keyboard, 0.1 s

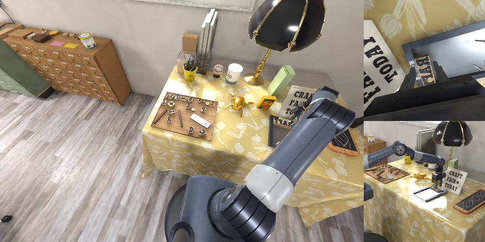R 663 687 455, 0 100 1, -35 1 -94, 46. Base. Camera 751, 0 83 56, 100 0 0

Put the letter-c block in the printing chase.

> a18 s1 q4 z8
